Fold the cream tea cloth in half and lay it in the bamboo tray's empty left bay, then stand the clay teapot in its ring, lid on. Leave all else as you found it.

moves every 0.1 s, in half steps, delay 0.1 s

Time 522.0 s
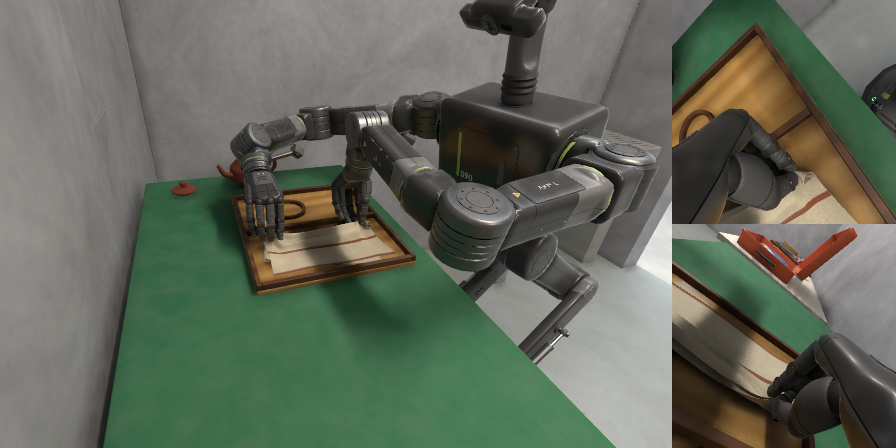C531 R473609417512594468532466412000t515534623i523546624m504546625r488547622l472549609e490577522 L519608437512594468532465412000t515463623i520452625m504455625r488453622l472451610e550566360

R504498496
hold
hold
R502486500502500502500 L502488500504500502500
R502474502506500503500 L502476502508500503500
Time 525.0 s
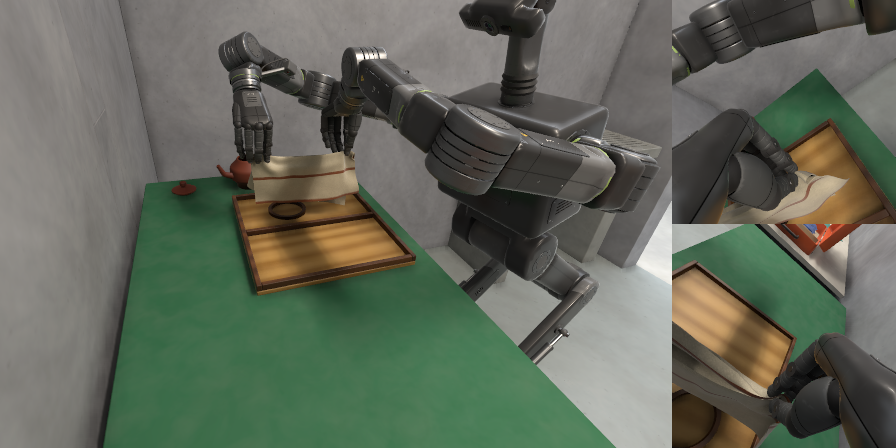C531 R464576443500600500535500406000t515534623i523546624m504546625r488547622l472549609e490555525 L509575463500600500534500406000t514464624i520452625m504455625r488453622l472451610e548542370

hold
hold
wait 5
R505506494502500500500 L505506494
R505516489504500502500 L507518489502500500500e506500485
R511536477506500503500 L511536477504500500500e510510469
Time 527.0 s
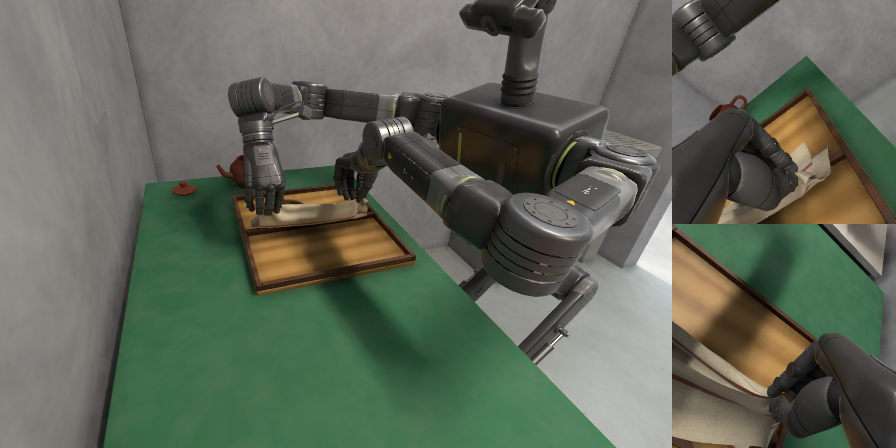C531 R472597420494598518534519408000t515534623i523546624m504546625r488547622l472549609e484558504 L518597439494598519534520408000t514464624i520453625m504455625r488453622l472451610e566563339

R520524450509500505500 L522524450508502503500e553534456
R519522452508500503500 L520522450508502503500e553536462
R519524452508500503500 L520524450508500503500e555538462
R519524452508500503500 L520524450510500503500e558538464
R519522452508500505500 L520524450510500503500
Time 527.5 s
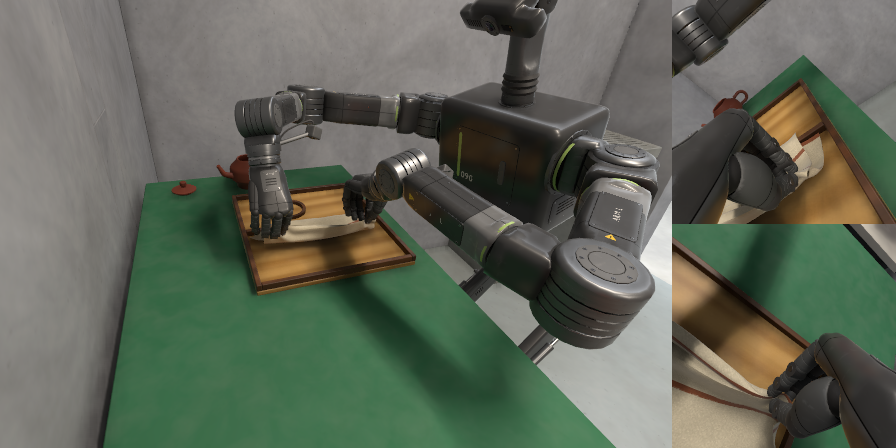C531 R476602409492597525533526409000t515534623i523546624m504546625r488547622l472549609e484558493 L522602429491596525533526409000t514464624i520453625m504455625r488453622l472451610e576570331

R519520454508500505500 L519522452508500503500
R519520458508500505500 L519522456508500503500
R514516467506500503500 L516516468
R510510479504500502500 L511512477504500500500
R505504491
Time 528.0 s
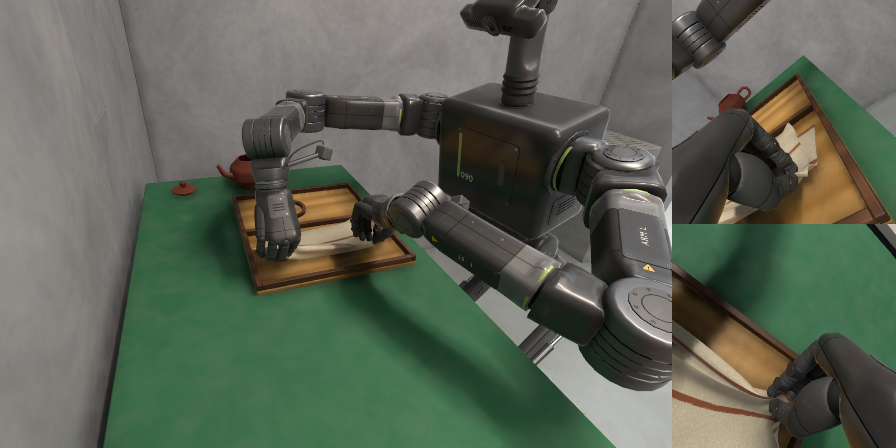C531 R480608399489594531532533411000t515534623i523546624m504546625r488547622l472549609e485559481 L526608418489594531532534411000t514464624i520453625m504455625r488453622l472451610e589578325

hold
R502498502500500500500 L502498500
R502498502
L502498500
hold
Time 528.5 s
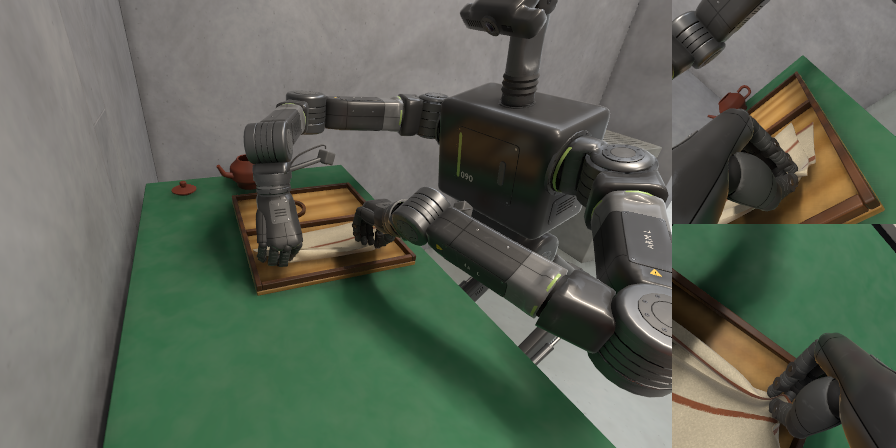C531 R480609398488594532532534412000t515534623i523546624m504546625r488547622l472549609e485559479 L526608416489594532532534412000t514464624i520453625m504455625r488453622l472451610e591578324

hold
L500498504
R500496502
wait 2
R502498502
hold
R502500502t502514495i497493497m501498498r500503500l500502500 Lt502485495i500508497m501501499r499498500l500498500
Rt501503499i498505501m500510501r499511501l498510501 L502500502t501497498i502491502m500489501r500492500l498489501
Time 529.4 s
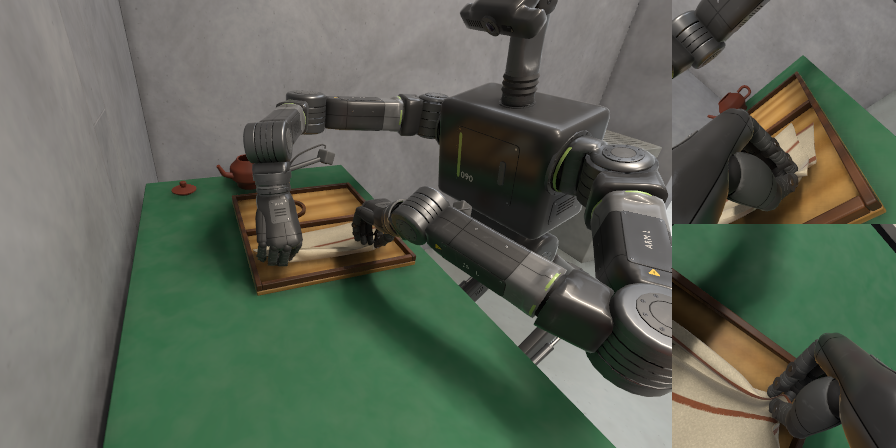C531 R480608398488594532532534412000t515534623i523546624m504546625r488547622l472549609e485559479 L526608417489594532532534412000t514464624i520453625m504455625r488453622l472451610e591578324

R502500502t500490501i499520502m500525503r499521501l499521501 Lt501512501i501480502m500477501r498474502l499477501
Rt501485501i500525502m500526501r500523501l500522500 Lt501517501i501476502m500474501r499473501l500476500
Rt500484501i499525499m500519499r501515499 Lt500518502i500478499m500481500r501481500l502484499
Rt500491500i499514498r501509499l501508499 Lt500510500i500488498r501493498l502493499
Rt500497500i499506499m500504499r500505499l501505499 Lt500503500l501497499
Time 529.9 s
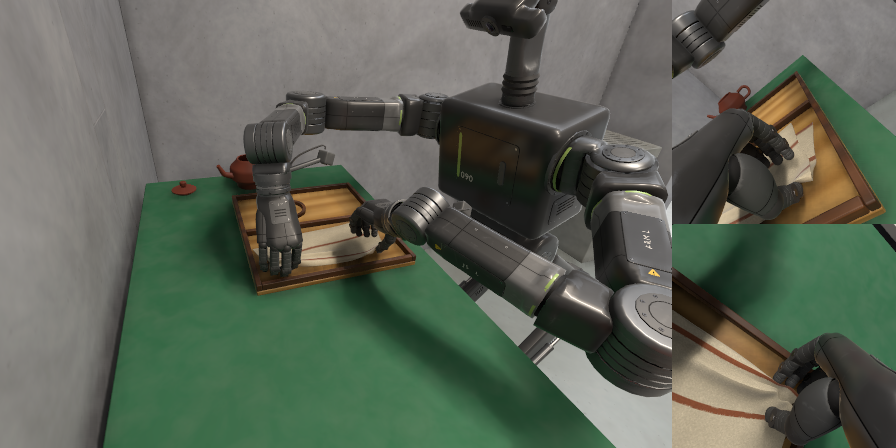C531 R480609398488594532532534412033t515522624i522569626m504571626r487570623l471572610e485559479 L526609417489594532532534412033t515478625i521430627m504429626r486426623l471427610e591579324

R502494498m500504500 L502494500m500499500
R502486498m500505501 L502486500m500499500
R502476498498500500500m500505501 L502476498l500499500
R500468502494500497500 L500470502496500500500
R498462504489500495500m500499500 L499464508492500499500
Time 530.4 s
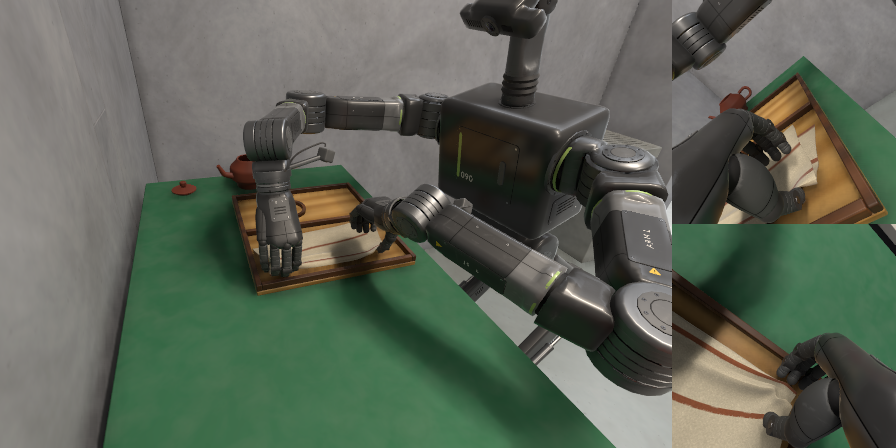C531 R480607398488594532532534412041t515519624i521575625m504576625r487575622l472576609e485558479 L526607417489594532532534412040t515481625i521426625m504426625r487425622l472424609e591578324

R493464507481500492500 L492464521492500499500
R489472511473500491500 L486472535e458470517
R484482514467500488500 L479482548
R480488516463500486500e497530566 L476490556504500500500
R478494518463500486500 L473494559506500501500
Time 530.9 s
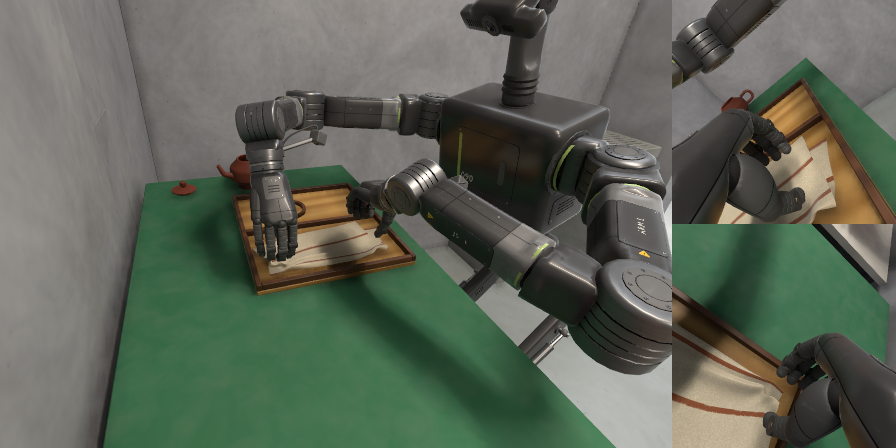C531 R478600399496599512534513407041t515519624i521575625m504575625r487575622l472576609e484562491 L523600423489595528533530410040t515481625i521426625m504426625r487425622l472423609e580571328

R478496516463500486500 L471496557508500503500
R480498514463500488500 L473498557506500503500
R480502516461500486500 L473502557506500503500
R480504516463500486500 L475504558508500503500
R480508516465500486500 L476506556508500505500e462508534
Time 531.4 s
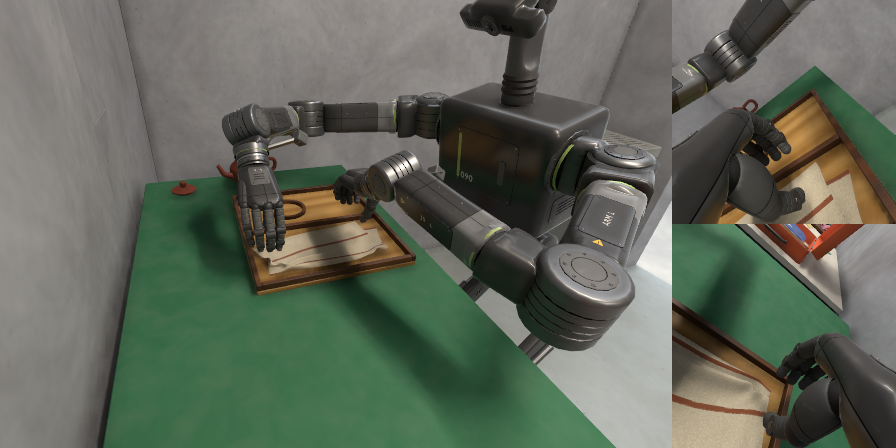C531 R474600401505599485534484407041t515519624i521575625m504575625r487575622l472576609e485570501 L517600436489594533532535412040t515481625i521426625m504425625r487425622l472423609e571572335

R483506510471502491500 L479504548
R487504509479502494500 L484502534504500502500
R493500505486500496500 L494500519
hold
hold
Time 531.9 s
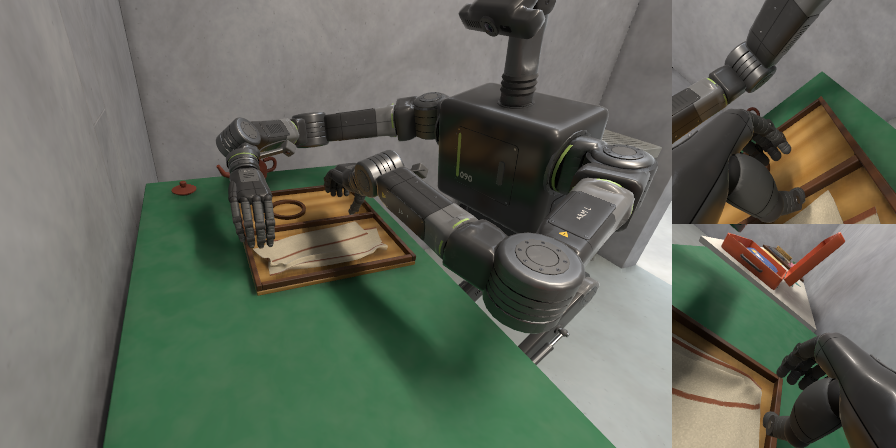C531 R469601403513592464532462413041t515519624i521575625m504575625r487575622l472576609e487579508 L512601446487592536531539413040t515481625i521426625m504425625r487425622l472423609e564574341

hold
L502498500
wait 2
R504498496
L504498498
hold
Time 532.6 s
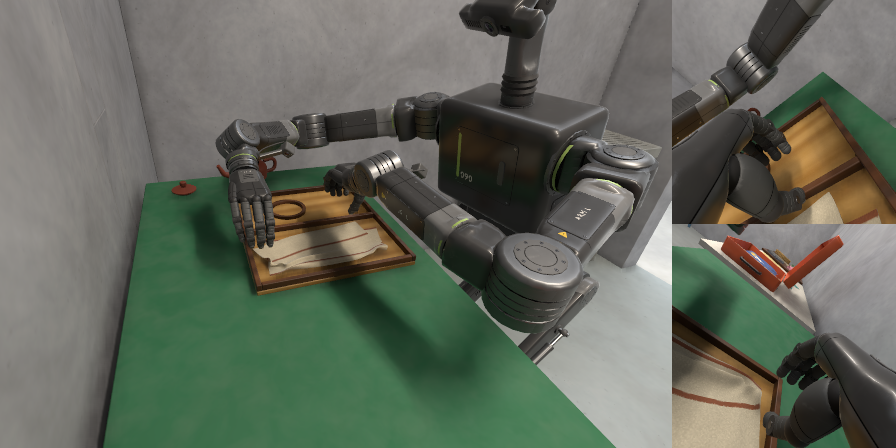C531 R470601403513592463532461414041t515519624i521575625m504575625r487575622l472577609e487579508 L512601446487592537531539413040t515481625i521426625m504425625r487425622l472423609e564574341

R504496498
hold
hold
R500508504 L502508502
R495520508 L501520506
R493532511e503510506 L503530510
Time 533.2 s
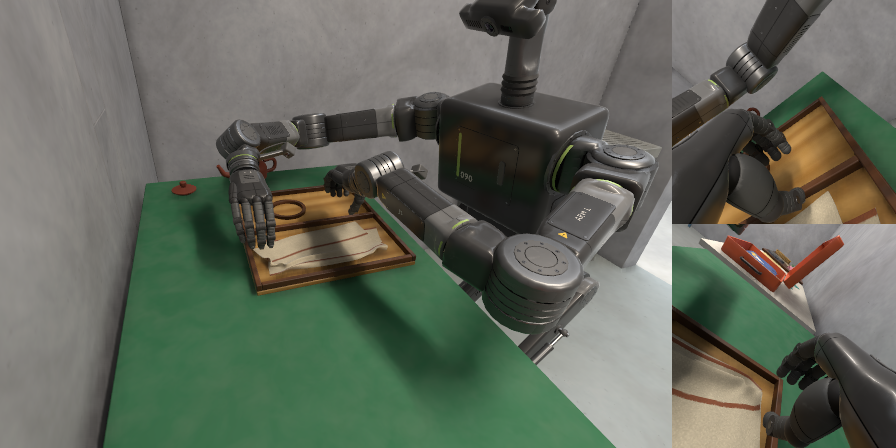C531 R470602403513592463532461414041t515519624i521575625m504575625r487575622l472577609e487579508 L512602447487592537531539413040t515481625i521426625m504425625r487425622l472423609e564574341

R493534511 L503532510
R495528508 L503528506
R500520504 L504522502
R502510500500500500500 L504512500
R504506502 L504506498
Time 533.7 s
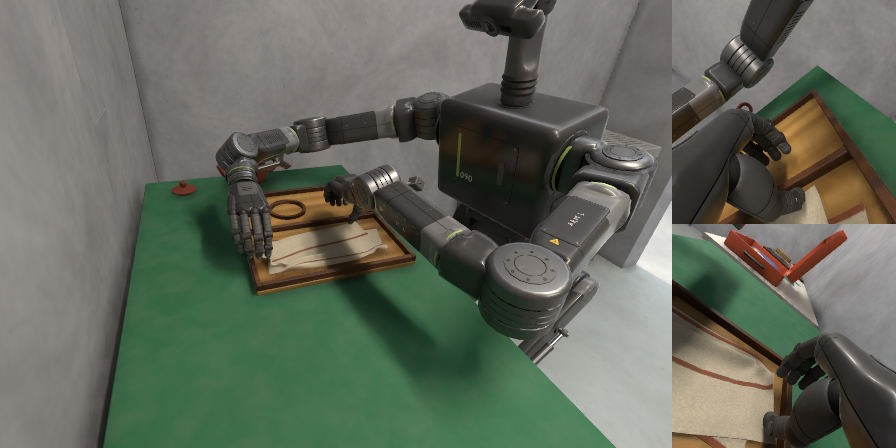C531 R468609405513592463532461414041t515519624i521575625m504575625r487575622l472576609e488582509 L512609448487592537531539413040t515481625i521426625m504425625r487425622l472423609e564578343

R504502504 L508500497
R505500509 L513500495
R507500509 L517500494
R507500511t501498501 L517500494
R507500511 L517500494t500502500
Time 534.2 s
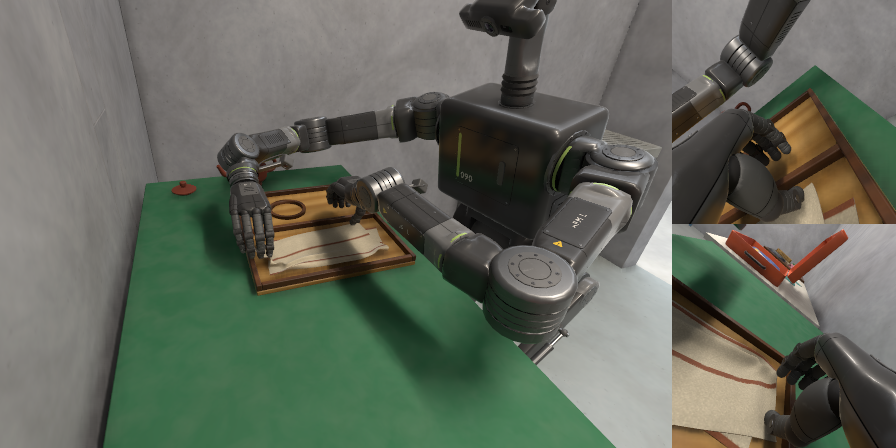C531 R469610406513592463532461414039t515521624i521575625m504575625r487575622l472576609e488582511 L514609447487592537531539413039t515479624i521426625m504425625r487425622l472423609e565579342

R507500511t501497501 L515500496
R507500511 L515498496
R505500511t501496501 L515498496t501503500
R505500511t501495501 L517498494
R507500511 L517500494t501503500
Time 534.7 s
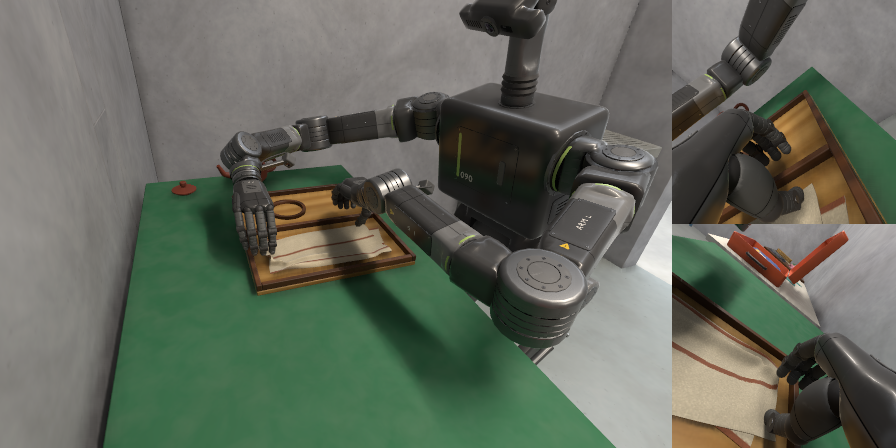C531 R469609409513592463532461414038t515522624i521575625m504575625r487575622l472576609e489582513 L517609446487592537531539413039t515480624i521426625m504425625r487425622l472423609e567579340

R507500511 L517500494
R507500511t501495500 L515500496
R505500509t501494500 L513498495
R505500507 L512498497
R504500504 L508498497t501503501
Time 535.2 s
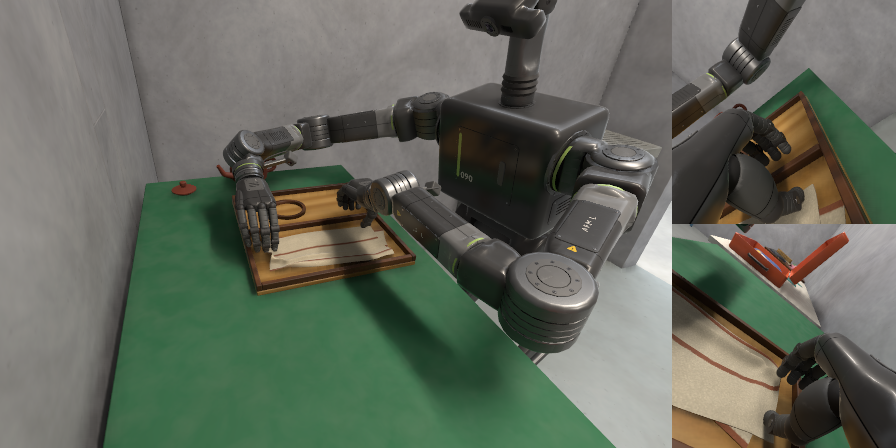C531 R470609411513592463532461414040t515520624i521575625m504575625r487575622l472576609e490582516 L520609445487592536531539413040t515480624i521426625m504425625r487425622l472423609e569579338

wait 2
Rt500495500
hold
L502496500e500492498
L502490500
L506484497496496500500
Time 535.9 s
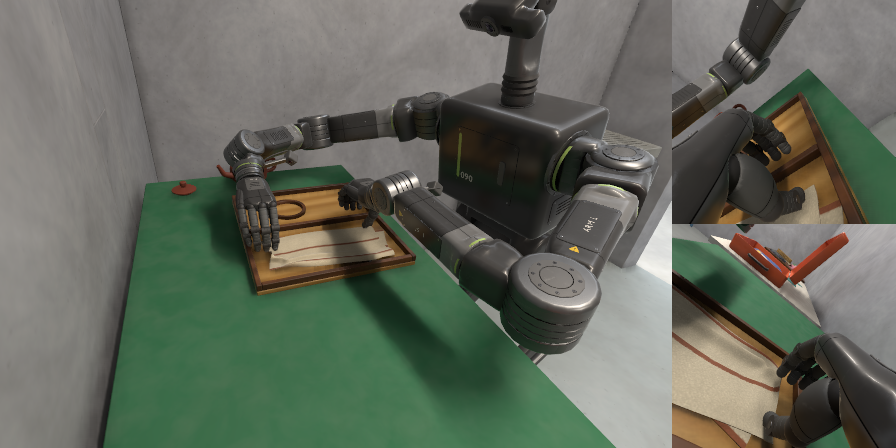C531 R470609412513592463532461414041t516519624i521575625m504575625r487575622l472576609e490582517 L520609445487592536531539413040t515481625i521426625m504425625r487425622l472423609e569577338

Rt499496501 L511482491490492497500t500501500
L516484484481488492500t499499500
L523492478473486487500t499498500
L527498477468484484500
L527502475466482484500
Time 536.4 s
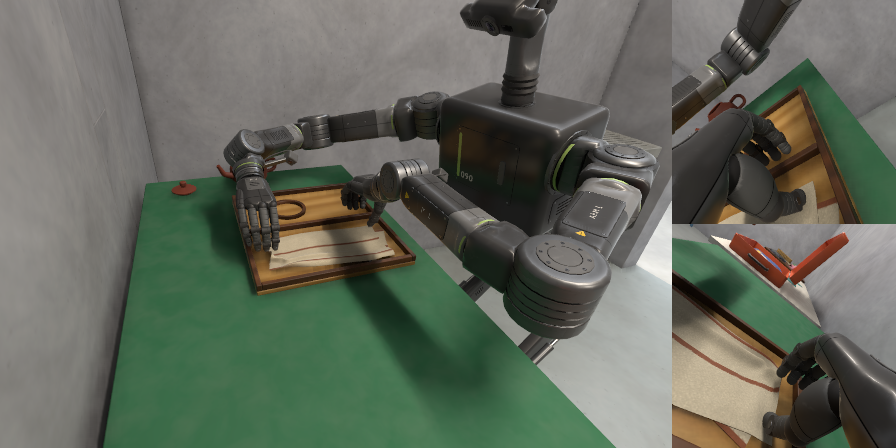C531 R470609412513592463532461414041t515519625i521575625m504575625r487575622l472577609e490582517 L523607441491597523540525412041t515482625i521426625m504425625r487425622l472423609e568567337

Rt499497500 L525502477468482484500
L520500480473486487500
L514498485483492492500
hold
hold
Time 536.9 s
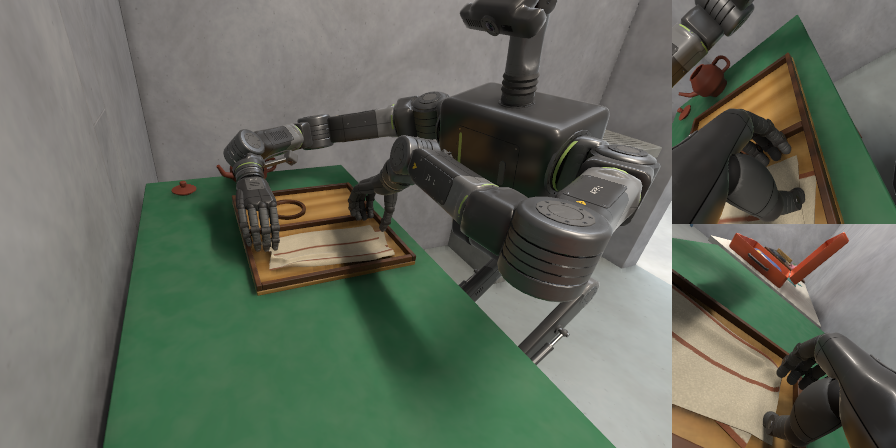C531 R470609412513592463532461414041t515519624i521575625m504575625r487575622l472576609e490582517 L528608436499600501551502414040t515481625i521426625m504425625r487425622l472423609e565559340

hold
L502508500
L500516502
L500520500
Rt499497501 L500516500
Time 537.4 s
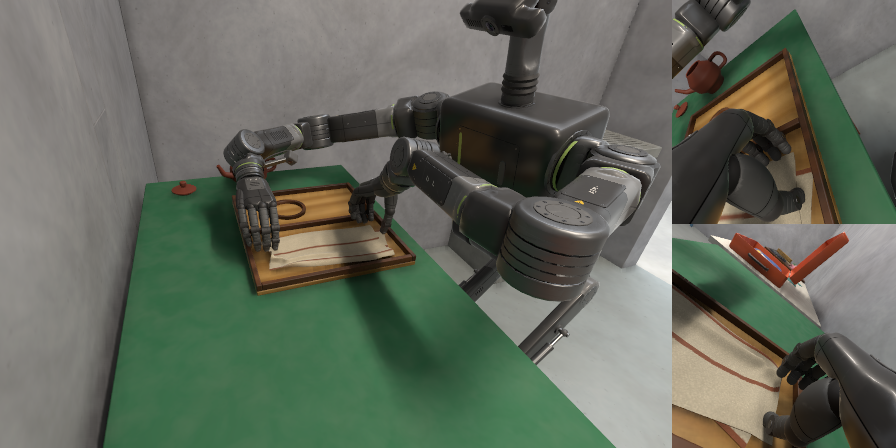C531 R470609412513592463532461414041t515519624i521575625m504575625r487575622l472577609e490582517 L528610436499600501551501414040t515481625i521426625m504425625r487425622l472423609e565560340

L500512500
L502508500
R502502498 L502504500
hold
hold
R502502500t499497500 Lt500493500i500505501m500506500r500506500l500505500
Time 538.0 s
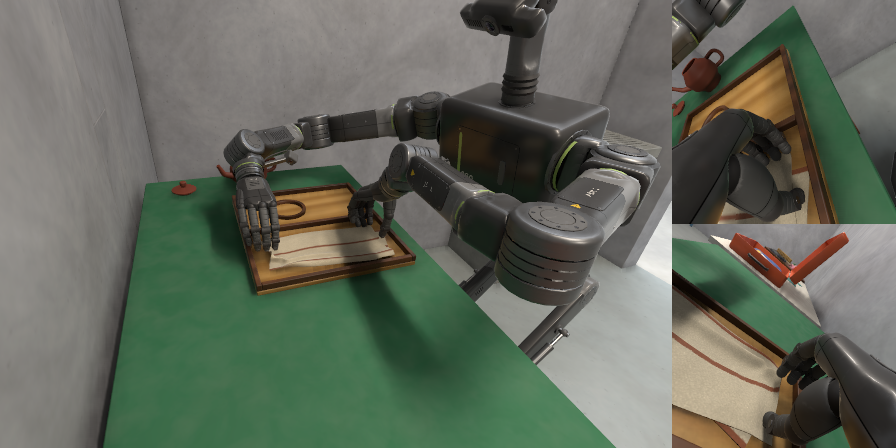C531 R470609412513592463532461413041t515519625i521575625m504575625r487575622l472576609e490582516 L528612436499600501551501414040t515481625i521426625m504426625r487425622l472423609e564561340

R502502502 L500502500t500488500i500510501m500512500r500511500l500511500
R502502504 L500502502t500494499i500506500m500505500r500506500l500506500
R500502504t499496500 L500502504t501489498i500505499m500503499r500506500l500506500
R499502506 L500502504t502482495i500508497m500504498r500506500l500506500
R499500506t499495500 L500500504t502478494i500511497m500507498
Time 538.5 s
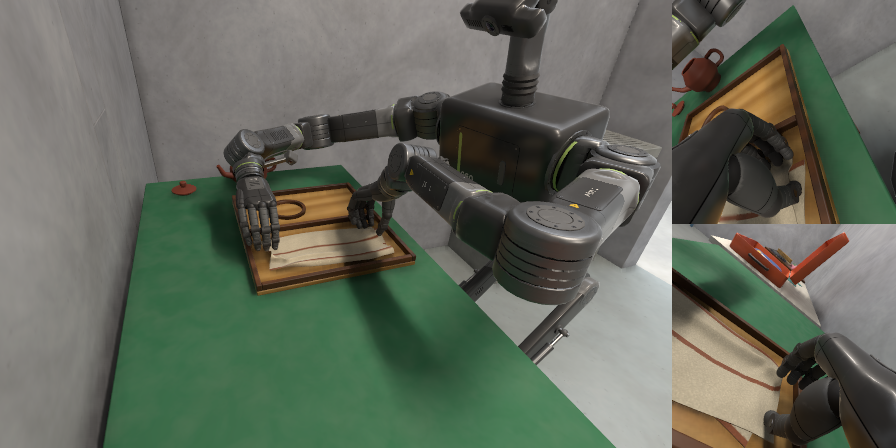C531 R470609413513592463532461414039t515521624i521575625m504575625r487575622l472576609e490582517 L527612437499600501551501414022t515471624i521434625m504433625r487434622l472432609e564561340

R501500506 L500500504e498492502
R501500506 L502498504e498492502
R501500506 L500498504m500502500r500502500l500502500
R501502506t500495500 Lt500500501i500501500l500503500
R501502506 L500498504t500503502i500500501m500500501r500502500
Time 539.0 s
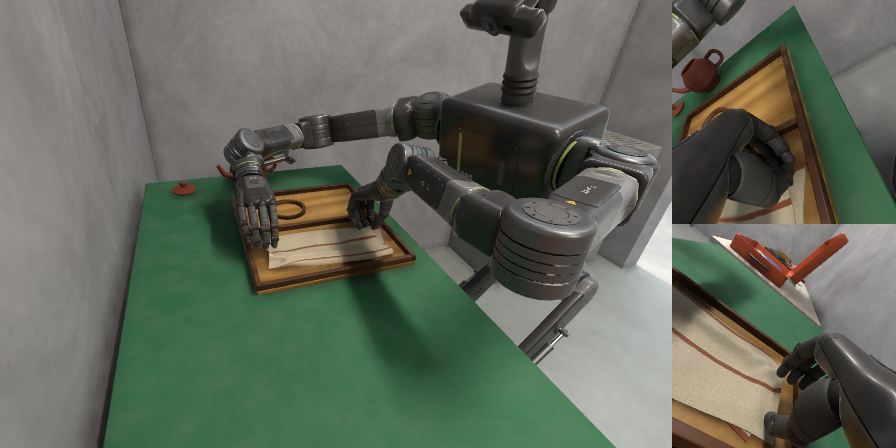C531 R470609414513592463532461414040t514519624i521575625m504575625r487575622l472576609e490582518 L527612438499600501551501414000t516453619i521443623m504440623r487440622l472438609e563561341

Lt500505503i500499501r500502500
R502500502 Lt500506502r500502500l500502500
Lt499506502i500499501m500500501r500503500
Rt501496501 Li500499501l500502500
Lt499504502i500499501
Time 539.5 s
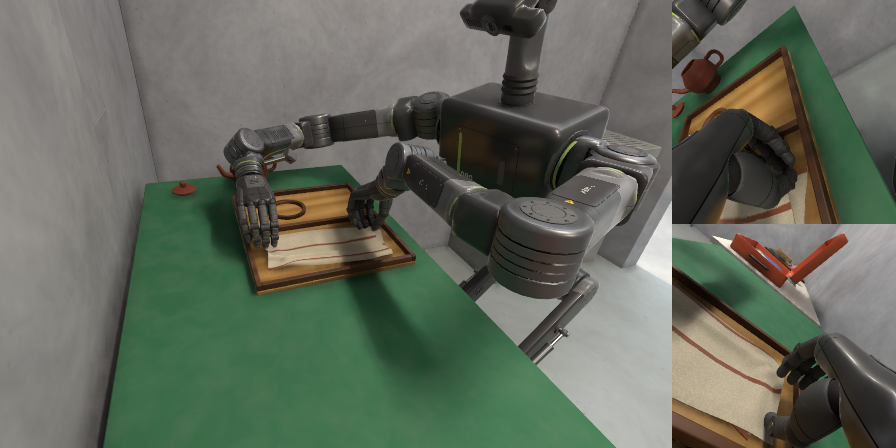C531 R469609415513592463532461414041t514519624i521575625m504575625r487575622l472577609e490582519 L527612438499600501551501414005t515461623i521442625m504441624r487444622l472442609e563561342

hold
R502502500 Ll501501500
Lr500501500
R502498500 L502496500t500502500i500498500m500499500r500499500l500499500
R504492500 L502490500t500509501i500493501m500493501r500492501l499492501
R502484500t501496500 L502482500504502502500t500516501i500487501m500487501r500485500l499485500
R500480502t501497500 L504476500509506505500t500516500i500487500m500486500r501487500l500484500
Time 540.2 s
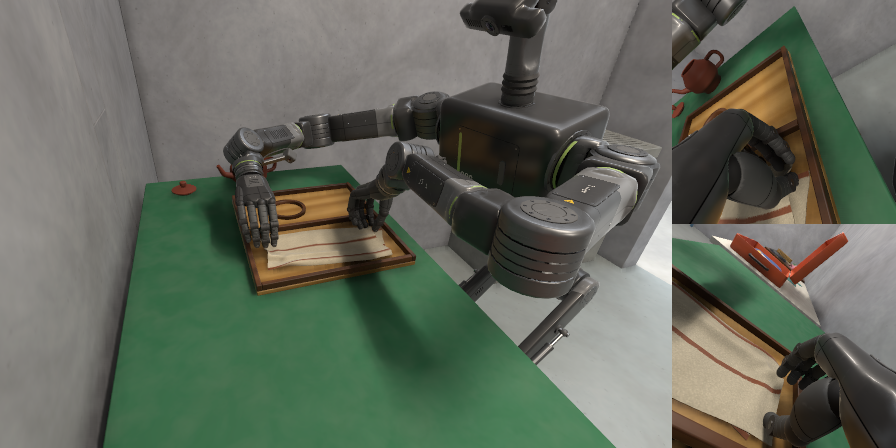C531 R469609415513592463532461414043t515517625i521575625m504575625r487575622l472576609e490582519 L526611438500600501551501414015t515467624i521437626m504437625r487441622l472439610e563560342

R498480502t500501500 L508478501519510510500r501490499l501489499
R496488504t500503500 L512482503529514513500r500493500l501493499
R494492503 L512486503534516516500m500499500
R494494503t500503500 L512488503536518516500l500498500
R494494503 L510490503532518516500
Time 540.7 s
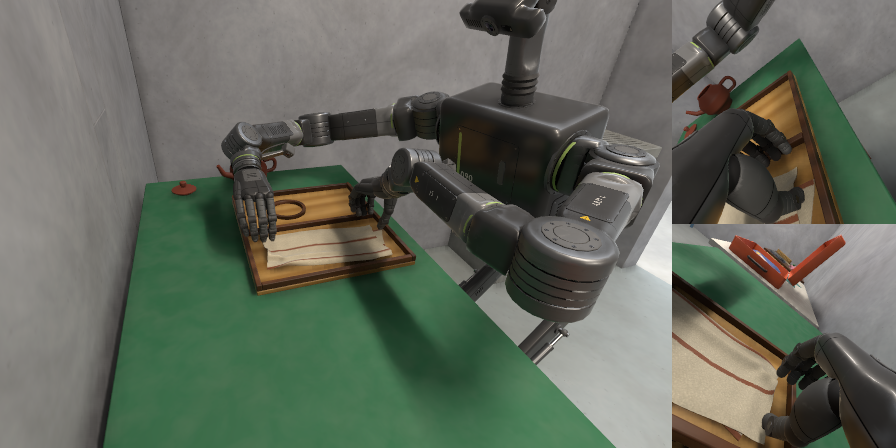C531 R468606416513592463532461414042t515518625i521575625m504575625r487575622l472576609e490581519 L528607440491597521541523412040t515481624i521426625m504425625r487426622l473423609e571569335

R496496504 L508492503525514513500
L506494501517508508500
R500498502
hold
hold
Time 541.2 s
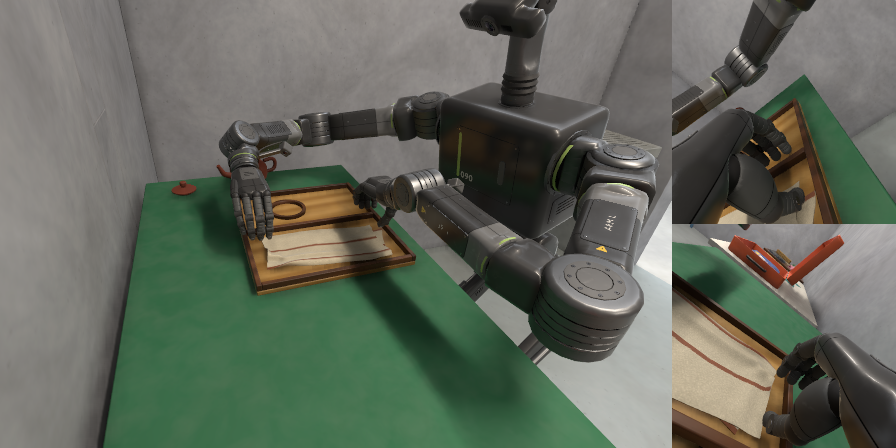C531 R467606417513592463532461414040t516519625i521575625m504575625r487575622l472576609e490581519 L529606441486592537532539414040t515481624i521426625m504426625r487426622l472423609e576575332

hold
hold
hold
L504498500
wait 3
R502504500 L502506500
R502512500 L502514502
R502518500e500504500 L502520502500502500500
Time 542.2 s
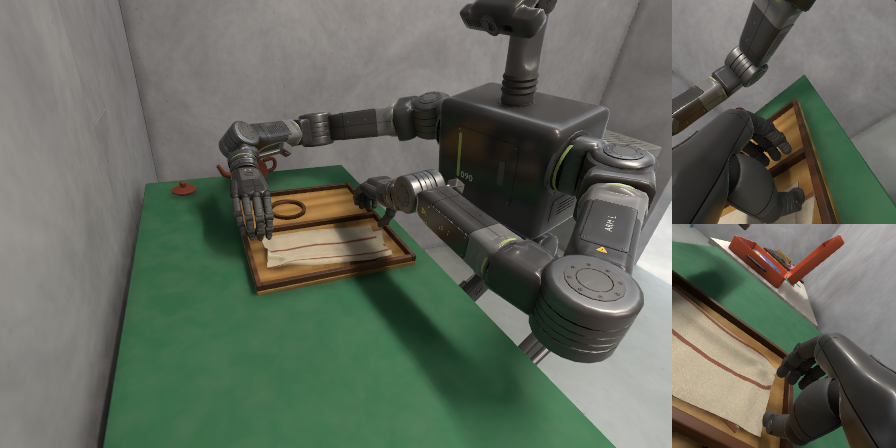C531 R467606417513592463532461414040t516519625i521575625m504575625r487575622l472576609e490581519 L529606441487592537532539414040t515481624i521426625m504426625r487426622l472423609e576575332

R502518500e500502500 L502518502
R502510500 L500512500
R504504500 L500504502
Rt499499500 L498500504
R506502499 L495500508
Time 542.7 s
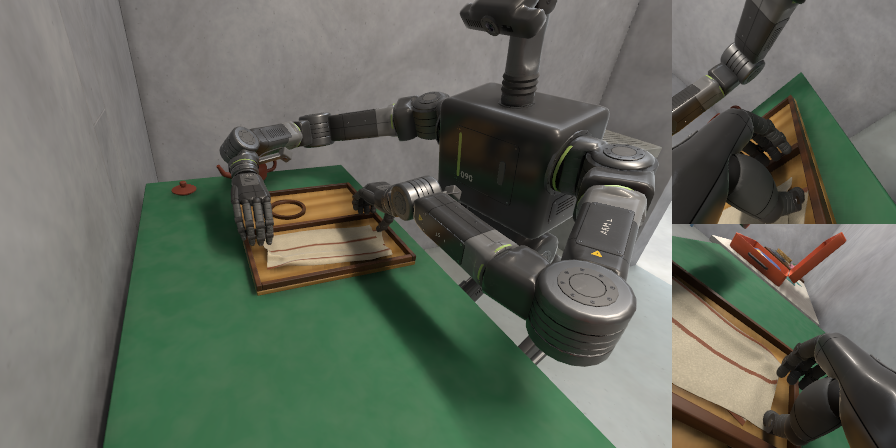C531 R467609417513592463532461414039t515521624i521575625m504575625r487575622l472577609e490581519 L528610442487592537531539413040t515480624i521426625m504426625r487426622l472423609e575577333

L491500507
R506500499t500498500 L491500509t500501501
R508500499 L491500509
Rt501497500 L491500509
R508500499 L493500507
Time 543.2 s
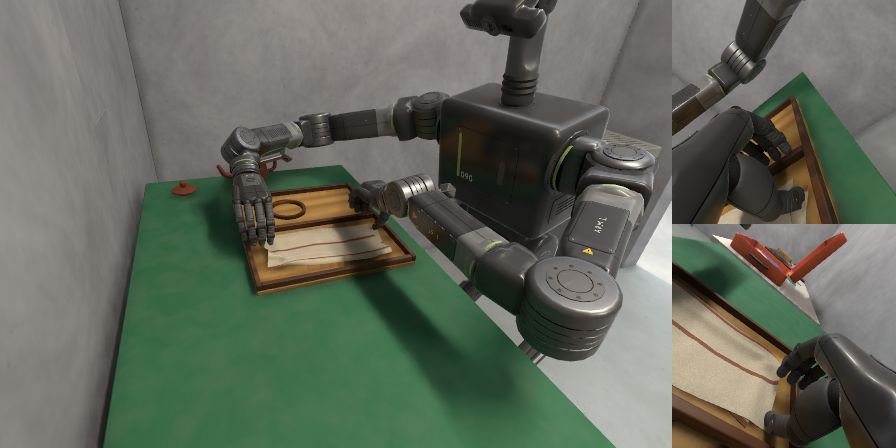C531 R467609417513592463532461414040t514520624i521575625m504575625r487575622l472577609e490581519 L526609443487592537531539413039t515480625i521426625m504426625r487426622l472423609e573578334

L495500506
L498500504
Lt499502500
hold
Rt502498500
Rt502498501 Lt499502500
R504498500t502491500i500506500m500506500r500506500l500507500 L502498498
R504492500t502483500i500511500m500511500r500511500l500512500 L502492498t499503500
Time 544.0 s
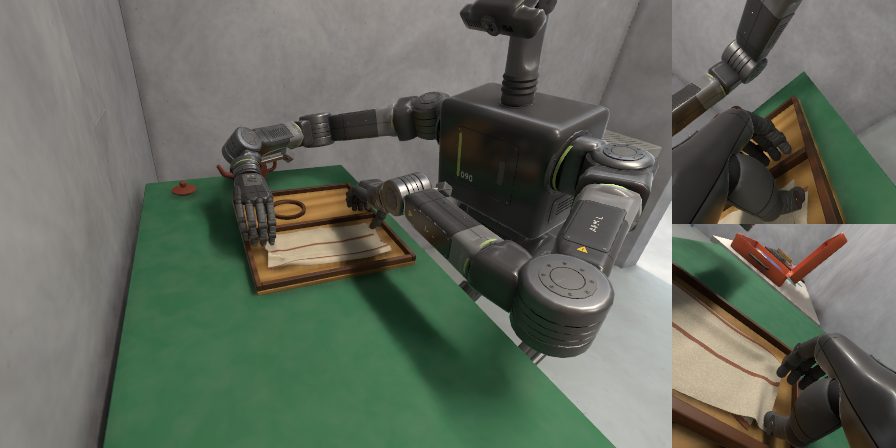C531 R468609417513592463532461414040t515520624i521575625m504575625r487575622l472577609e491581520 L525609445487592537531539413039t515480625i521426625m504426625r487426622l472423609e571578336

R502480500t502475499i500516500m500516500r500516500l500516499 L502480498e498482498
R502464500t501469498i500517500m500518500r500518500l500515496 L502462500t500502500
R502448502500504500500t501469494i500515501m500518500r500517500l500514495 L504446496t500499500
R501438508500508498500t500476493i500515499m500516500r500513500l500511495 L507438489
R498440522502518496500t500481492r500509499l500508496 L509440475498500500500
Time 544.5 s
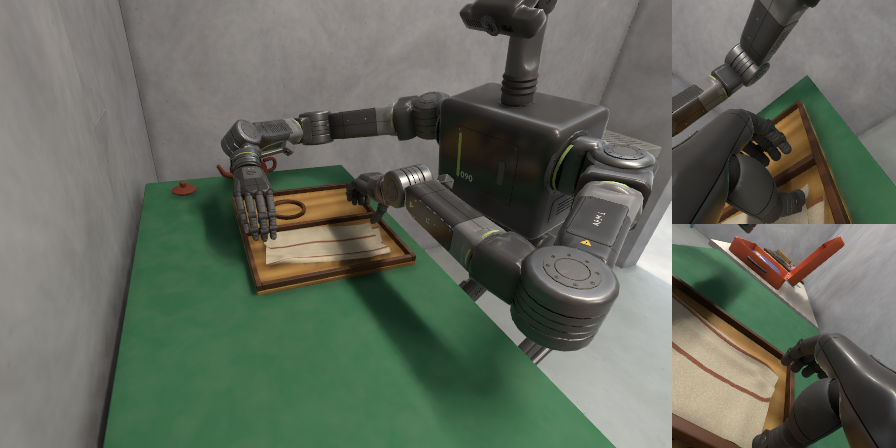C531 R468604416513592463531461414089t517493624i521597626m504596626r487597622l472597606e490579520 L525604444487592537531539413042t515483625i521426625m504426625r487426622l472423609e571573335

R495448530503528494500t498501501r500506499 L512450461496500500500
R494458538505536494500t498510504 L518460448494500499500t500499500
R494464540505538494500 L521466442494500497500
R493468542505540494500t500506502 L519468440494500497500
R493470544505542492500t500503501e526464555 L519470440494500497500
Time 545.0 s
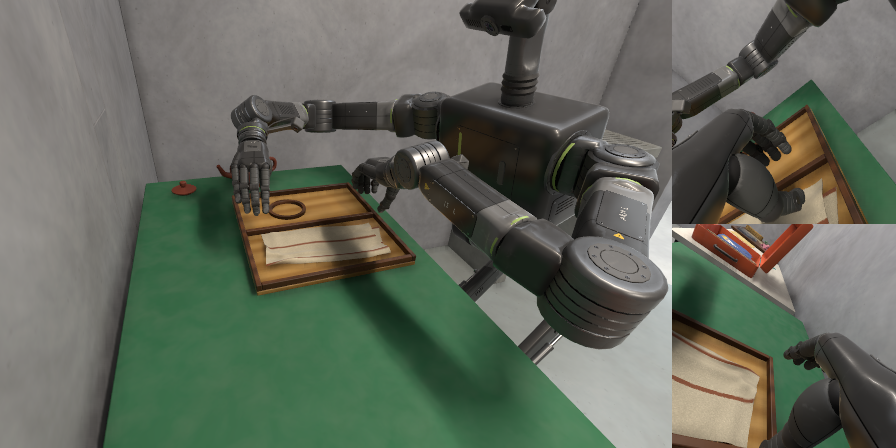C531 R466592425508593463506463407096t515486622i521604625m504606626r487607621l472605602e494572532 L528592433488593533532536412040t515481625i521426625m504426625r487426622l472423609e580567328

R493470544505542492500 L519470440492500497500
R493468544505542492500 L519470440492500497500
R493470542507542493500 L519470440492500497500e545482475
R493472544507542493500 L517472438494500497500e545484479
R493474542505540492500 L519474438494500497500e544486481
